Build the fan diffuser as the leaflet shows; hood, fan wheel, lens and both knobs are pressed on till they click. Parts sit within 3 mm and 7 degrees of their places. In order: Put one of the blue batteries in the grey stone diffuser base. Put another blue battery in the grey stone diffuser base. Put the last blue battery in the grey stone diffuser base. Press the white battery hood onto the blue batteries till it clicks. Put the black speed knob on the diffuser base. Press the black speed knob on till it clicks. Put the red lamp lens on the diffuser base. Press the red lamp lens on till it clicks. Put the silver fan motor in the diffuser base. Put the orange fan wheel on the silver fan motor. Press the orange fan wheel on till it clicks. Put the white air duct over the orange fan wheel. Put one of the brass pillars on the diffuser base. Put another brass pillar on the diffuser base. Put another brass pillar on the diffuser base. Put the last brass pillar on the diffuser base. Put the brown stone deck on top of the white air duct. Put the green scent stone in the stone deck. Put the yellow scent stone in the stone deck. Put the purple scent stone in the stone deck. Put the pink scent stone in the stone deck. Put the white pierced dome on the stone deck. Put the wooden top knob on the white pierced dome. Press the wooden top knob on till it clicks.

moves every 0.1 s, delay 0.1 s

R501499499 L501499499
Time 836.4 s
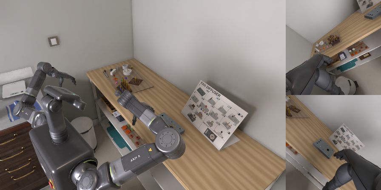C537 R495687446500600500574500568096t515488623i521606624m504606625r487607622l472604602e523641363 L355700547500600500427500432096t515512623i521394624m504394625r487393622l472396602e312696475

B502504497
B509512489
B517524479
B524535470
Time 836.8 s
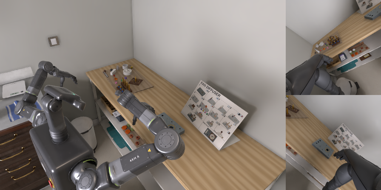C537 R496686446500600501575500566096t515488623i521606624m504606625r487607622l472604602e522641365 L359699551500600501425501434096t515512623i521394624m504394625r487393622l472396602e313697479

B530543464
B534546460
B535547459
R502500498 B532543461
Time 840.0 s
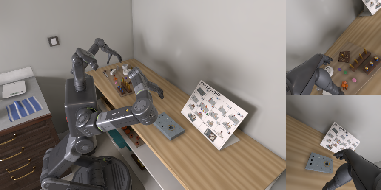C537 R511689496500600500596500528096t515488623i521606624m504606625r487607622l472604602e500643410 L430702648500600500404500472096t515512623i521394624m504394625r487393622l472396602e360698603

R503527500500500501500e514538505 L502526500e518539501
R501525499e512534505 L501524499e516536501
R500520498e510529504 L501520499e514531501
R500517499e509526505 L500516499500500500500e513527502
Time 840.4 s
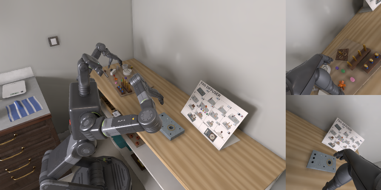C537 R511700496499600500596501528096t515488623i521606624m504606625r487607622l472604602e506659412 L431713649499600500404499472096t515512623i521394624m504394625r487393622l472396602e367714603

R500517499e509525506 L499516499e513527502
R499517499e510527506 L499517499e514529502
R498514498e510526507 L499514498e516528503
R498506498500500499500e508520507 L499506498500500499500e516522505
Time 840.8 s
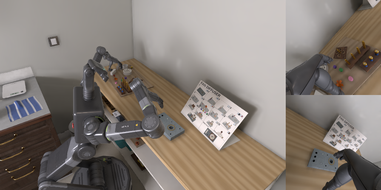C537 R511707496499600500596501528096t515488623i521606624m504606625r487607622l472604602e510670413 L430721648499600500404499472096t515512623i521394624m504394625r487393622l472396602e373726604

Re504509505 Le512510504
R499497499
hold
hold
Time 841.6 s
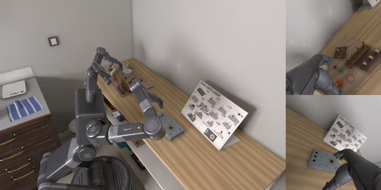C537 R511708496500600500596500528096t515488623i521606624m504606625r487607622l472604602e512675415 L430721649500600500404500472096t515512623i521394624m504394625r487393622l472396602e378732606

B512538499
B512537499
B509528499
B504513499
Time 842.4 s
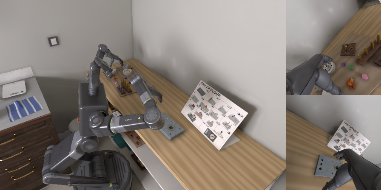C537 R511708513500600500596500528096t515488623i521606624m504606625r487607622l472604602e512675432 L431722665500600500404500472096t515512623i521394624m504394625r487393622l472396602e379732623

hold
hold
hold
hold
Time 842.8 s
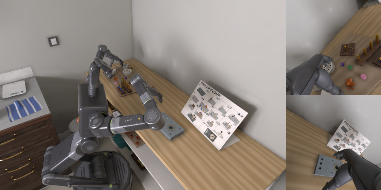C537 R511708512500600500596500528096t515488623i521606624m504606625r487607622l472604602e512675431 L431722665500600499404500472096t515512623i521394624m504394625r487393622l472396602e378732621

hold
hold
hold
hold
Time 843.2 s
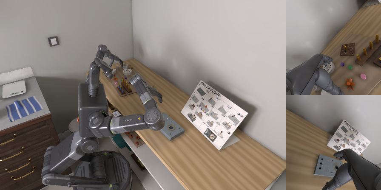C537 R511708512500600500596500528096t515488623i521606624m504606625r487607622l472604602e512675431 L431722664500600500404500472096t515512623i521394624m504394625r487393622l472396602e378732621

hold
hold
hold
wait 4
B499497500
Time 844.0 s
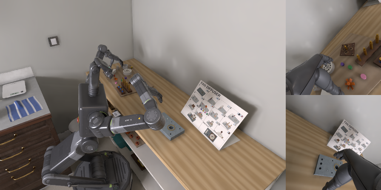C537 R511708512500600500596500528096t515488623i521606624m504606625r487607622l472604602e512675431 L431722664500600500404500472096t515512623i521394624m504394625r487393622l472396602e378732621

B498495500
B498495500
B500500500
hold
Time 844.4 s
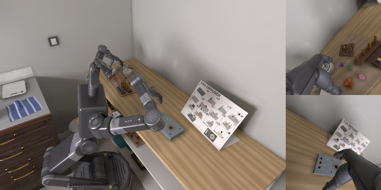C537 R511708510500600500596500528096t515488623i521606624m504606625r487607622l472604602e512675429 L431722662500600500404500472096t515512623i521394624m504394625r487393622l472396602e378732619

Li501500500r500511501l500502501
Li502500500m501500500r500542494l502524507
Lm502500500r502564467l506554496
Li502500500r503552448l507562468
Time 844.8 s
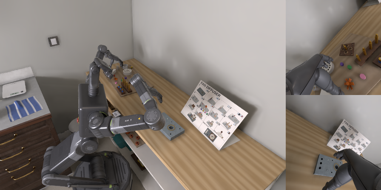C537 R511708511500600500596500528096t515488623i521606624m504606625r487607622l472604602e512675430 L431722664500600499404500472096t515512623i522395624m504394625r487421621l473409608e378732620

Lr502524454l504539454
Lr501504475l501512464
Ll500500485
Li500502501r500500496l501500494
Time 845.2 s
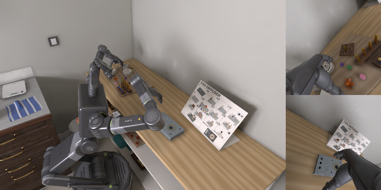C537 R511708511500600500596500528096t515488623i521606624m504606625r487607622l472604602e512675430 L431722663500600499404500472096t515512623i524395624m506394625r490460569l478461564e378732620

R500499489500501500500e497495491 Lt500494501i500509501m500506500
R500500475500504500500e494496478 Lt500489501i500514501m500512500
R501500458500507500500e492501464 Lt500488501i500512500m500512500
R502501446500508500500e489508454 Lt500487500i500510499m500512500
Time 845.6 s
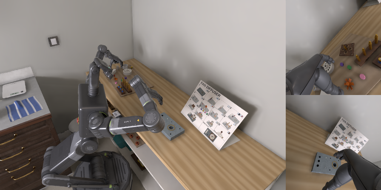C537 R511708505500600500597500525096t515488623i521606624m504606625r487607622l472604602e511674425 L431722663500600499404500472085t515504624i524406626m506402625r490460566l479461560e378732620

R503502439500509500500e483510447 Lt500487500i500511500m500512500
R502502437500510500500e478511446 Lt500487500i500512500m500512500
R502501438500510500500e473514445 Lt500487500i500513500m500512500
R502501439500510500500e468515447 Lt500489500i500505500m500512500
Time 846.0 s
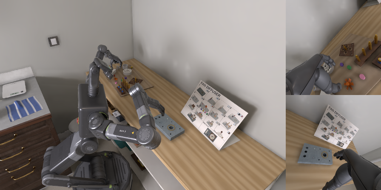C537 R513709479500600500599500511096t515488623i521606624m504606625r487607622l472604602e504678403 L431722663500600500404500472056t515489624i524420625m506417625r490460566l479461560e378732620

R502503438499510500500 Lt500497500i500505500m500505500
R503501437499510500500 Lt500498500m500505500
R503502438500510501500 Lt500502500i500501500m500501500
R503502438500510501500 Lt501489498i499505499m500506498r500500499l500500498
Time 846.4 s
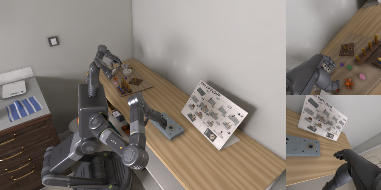C537 R514710453500600500600500496096t515488623i521606624m504606625r487607622l472604602e488686381 L431722663500600499404500472042t515483624i524426625m506425625r490460566l479461560e378732620

R502503438499509500500 Lt500498500i500501500m501501500r500500501l500500499
R503503437499510500500 Lt500492499i500504499m500504499r500500499
R503502438500510500500 Lt499503501i500498501m500498501r500500501l500500501
R503502437500510500500
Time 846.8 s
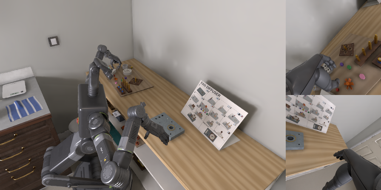C537 R515711427500600500598500482096t515488623i521606624m504606625r487607622l472604602e467696366 L430722663500600499404500472033t515477624i524429625m506429625r490460565l478461559e378732620

R503502438500510500500e455518487
R503502438499510500500e459517492
R504502438499510499500e464515495
R504503438499510500500e470510498
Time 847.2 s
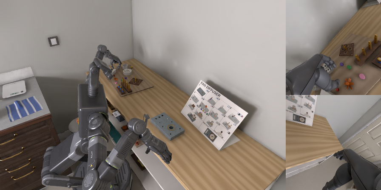C537 R516712401500600500595500468096t515488623i521606624m504606625r487607622l472604602e447703360 L430722663500600500404500472038t515480624i523427626m506427625r490460566l478461560e378732620

R503502439500510500500e475510499
R503502441500509500500
R503502450499508500500
R503502462499506500500
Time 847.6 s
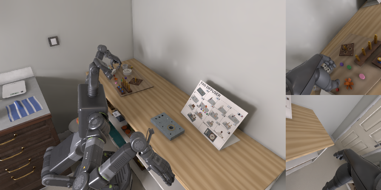C537 R517713375500600501590501456096t515488623i521606624m504606625r487607622l472604602e436707360 L430722663500600500404500472038t515480624i523427626m506427625r490460566l478461560e378732620

R502500478499504499500
hold
R501500499
hold
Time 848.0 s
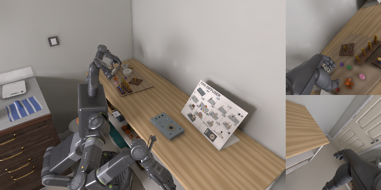C537 R518713367500600500587500451096t515488623i521606624m504606625r487607622l472604602e433707360 L430722663500600500404500472038t515480624i523427626m506427625r490460566l478461560e378732620

hold
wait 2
R502499501
hold
hold
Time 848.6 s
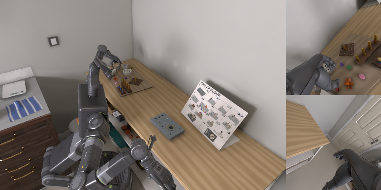C537 R518714367501600500587499451096t515488623i521606624m504606625r487607622l472604602e433707360 L430722663500600500404500472038t515480624i523427626m506427625r490460566l478461560e378732620

hold
L502499500
L503499500
L505497499501502500500
L509495497502504500500
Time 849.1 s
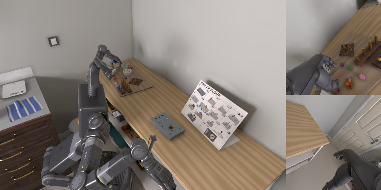C537 R518714367500600500587499451096t515488623i521606624m504606625r487607622l472604602e433707360 L431722663500600500404500472038t515480624i523427626m506427625r490460566l478461560e378732620

L514493495503505500500
L518492494503507500500e506495504
L522490492504509500500e510493506
L525488490505510500500e510492506
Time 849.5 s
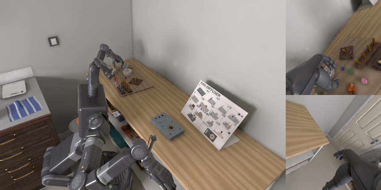C537 R518714367500600500587499451096t515488623i521606624m504606625r487607622l472604602e433707360 L437719661500600504402501481038t515480624i523427626m506427625r490460566l478461560e380730621

L527487487506512500500e509488507
L529486485506513501500e509486507
L529485483507514501500e510485507
L528484482507514501500e509483507
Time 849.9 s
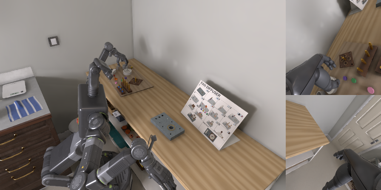C537 R518713367501600500587499451096t515488623i521606624m504606625r487607622l472604602e433707360 L448713656500599513400500498038t515480624i523427626m506427625r490460566l478461560e384725625

L528485480508514501500e508480507
L526486478508515501500e507480506
L523487477507515502500e504478505
L520489478507514503500e502477504
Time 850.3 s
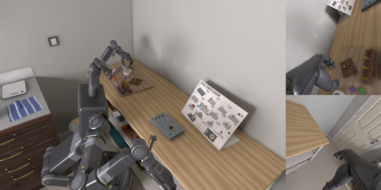C537 R518714367500600500587499451096t515488623i521606624m504606625r487607622l472604602e433707360 L460707648502597524402497520038t515480624i523427626m506427625r490460566l478461560e387716627

L516491478507514503500e500476503
L512494479506513503500e499477502
L508497480505512504500e497477501
L504499483504511505500e492477500
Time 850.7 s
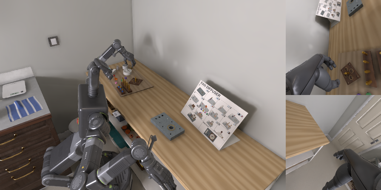C537 R518714367500600500587499451096t515488623i521606624m504606625r487607622l472604602e433708360 L466704639502594533408488538038t515480624i523427626m506427625r490460566l478461560e387706629

L500501486504510505500e489478497
L496504488502508504500e487479497
L493509490500507505500e485482495
L490509492499505504500e483485494
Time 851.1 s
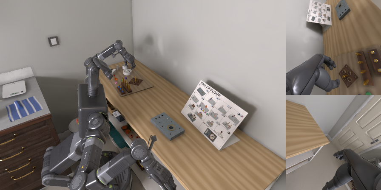C537 R518714367500600500587500451096t515488623i521606624m504606625r487607622l472604602e433707360 L465705633500593538415480549038t515480624i523427626m506427625r490460566l478461560e383696628

L487512494498504504500e480485492
L484513495497502504500e478487491
L481514496495501504500e477490490
L481514496494501502500e478494490
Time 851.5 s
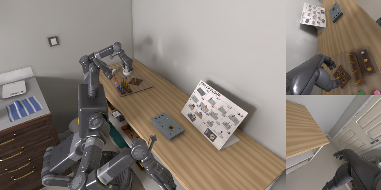C537 R518714367500600500587500451096t515488623i521606624m504606625r487607622l472604602e433707360 L459710630496594535419477554038t515480624i523427626m506427625r490460566l478461560e375690625

L481516496493500501500e477498489
L482517496492499501500e478499489
L482517496492498501500e479501489
L483515496492498500500e479503489
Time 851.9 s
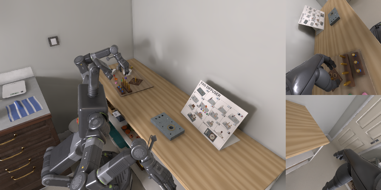C537 R518714367500600500587500451096t515488623i521606624m504606625r487607622l472604602e433707360 L451717628494597525419481556038t515480624i523427626m506427625r490460566l478461560e365688620

L485515495492498499500e482505490
L487515494492498498500e483507490
L488513494492498498500e484506490
L490512494492498498500e486506491
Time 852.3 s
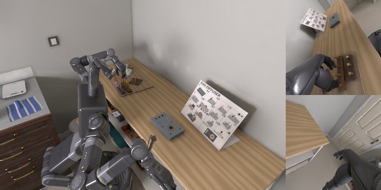C537 R518714367500600500587500451096t515488623i521606624m504606625r487607622l472604602e433707360 L444724625496599513417490555038t515480624i523427626m506427625r490460566l478461560e357690615

L492510495493498498500e489507493
L494509495494498499500e491507494
L496507496495498499500e493506495
L497506497496499499500e494505496
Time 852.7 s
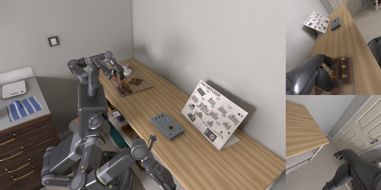C537 R518714367500600500587500451096t515488623i521606624m504606625r487607622l472604602e433707360 L440728622499600503415497553038t515480624i523427626m506427625r490460566l478461560e352693612

L498504498497499499500
hold
hold
L501500500
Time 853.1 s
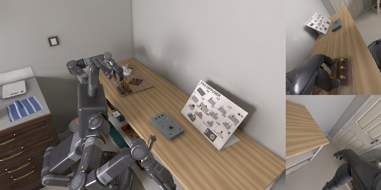C537 R518714367501600500587499451096t515488623i521606624m504606625r487607622l472604602e433707360 L440730621500600500414500552038t515480624i523427626m506427625r490460566l478461560e350694611

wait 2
L501506501500496500500t500496500i500505500m500503500
L501513501500491500500t500494500i500507500m500505500
L501516502500488500500
L501517502500487500500t500495500i500504500m500505500
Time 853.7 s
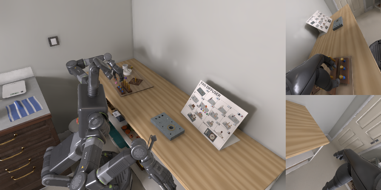C537 R518714367500600500587500451096t515488623i521606624m504606625r487607622l472604602e433707360 L440732621500600500412500547032t515477625i523430626m506429625r490460566l478461560e349693609

L501517502500488499500t501491498i500506499m500504499r500500499l501500499
L501518501500489500500t500499500i500501500m500502500r500500499l501500500
L501519501500493500500r500499500
L501518501r500500501
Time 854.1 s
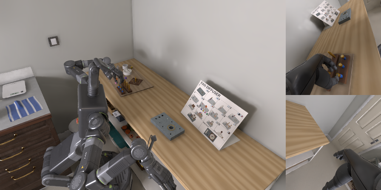C537 R518714367501600500587499451096t515488623i521606624m504606625r487607622l472604602e433707360 L440740621500600500405500530019t515469624i523436625m506434625r490460566l479461559e345692606

L501512501t500501500
hold
hold
hold
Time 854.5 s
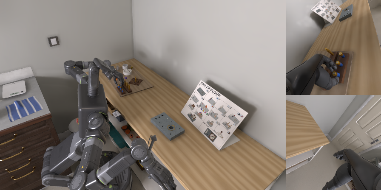C537 R518714367501600500587500451096t515488623i521606624m504606625r487607622l472604602e433707360 L440745621500600500404500528023t515472624i523435626m506434625r490460567l479461560e345692606

Lt500496500i500506499m500505500
L500501501
Lt500496500i500506500m500505500
Lt500496500i500504500m500505500
L501499500i500504500m500505500
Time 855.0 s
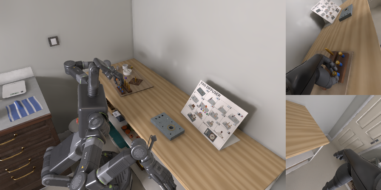C537 R518714367501600500587499451096t515488623i521606624m504606625r487607622l472604602e433707360 L440745622500600500404500528013t515468624i523441625m506439625r490460567l479461560e345692606

Lt500496500i500505500m500505500
Lt500498500i500505500m500505500
Lt500499500i500501500m500501500
Lt500494498i500501499m500502498r500500499l500500499
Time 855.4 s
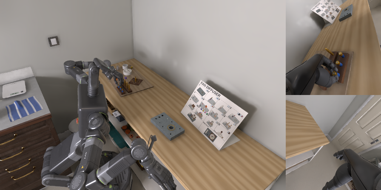C537 R518714367501600500587500451096t515488623i521606624m504606625r487607622l472604602e433707360 L440745621500600500404500528008t515467625i524445626m506444626r490460567l479461560e345692606

L501498501t501489496i499502498m500503497r500500497l500500498
L501494501t501488496i499505498m500505497l501500497
L501490500r500500497
L501487500m500506497r500500497l501499497
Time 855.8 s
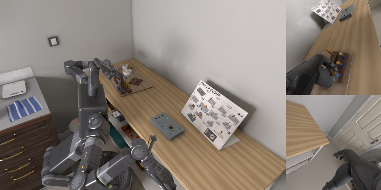C537 R518714367501600500587499451096t515488623i521606624m504606625r487607622l472604602e433707360 L440744622500600500404500528006t516464624i524444625m506443625r490460564l479461558e345692606

L501483500r500500497
L501472501r500500497l500500498e501502501
L501461500r500500497l500500498e502502502
L505456495500501500500
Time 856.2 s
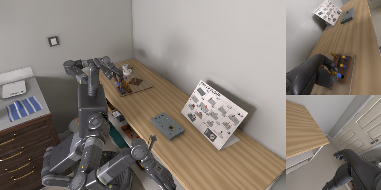C537 R518714367500600500587500451096t515488623i521606624m504606625r487607622l472604602e433707360 L440734622500600500404500528006t516464624i524445625m507443625r490460561l479461555e345692606

L512458488500503500500m499506498r500499497l500499498
L524472475500509500500
L536489462501516499500
L542501456501518498500r499499499l500499499
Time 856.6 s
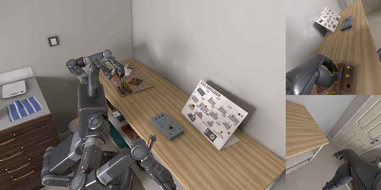C537 R518714367501600500587499451096t515488623i521606624m504606625r487607622l472604602e433707360 L447720614501600501407501537005t516464624i524445625m506443625r490459558l479460552e350691611

L542505455501518498500
L542506453501518498500
L542507453501518498500r500499499l500499499
L542507454501517498500
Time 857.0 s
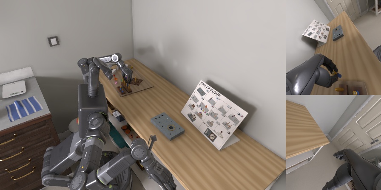C537 R518714367500600500587499451096t515488623i521606624m504606625r487607622l472604602e433707360 L465722594504600502420502560005t516464624i524445625m506443625r490459557l478459552e370695623

L543506454501517498500
L543506454501518498500e575518509
L543506454501518498500e574514501
L542506453501518498500
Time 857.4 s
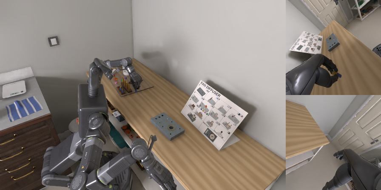C537 R518714367500600500587499451096t515488623i521606624m504606625r487607622l472604602e433707360 L483725575507600503439502579005t516464624i524445625m506443625r490458556l478458551e400703630

L541506454501517498500
L541506455501517497500
L541506455501517497500
L541506454501518498500e561504469
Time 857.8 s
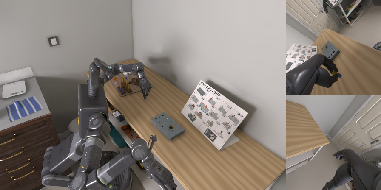C537 R519714367500600500587500451096t515488623i521606624m504606625r487607622l472604602e433707360 L501728555510600502461502592005t516464624i524445625m506443625r490458556l478458551e432708625

L541506453501518498500e558501464
L541505454501518497500
L540505456501517497500
L537507459500516497500
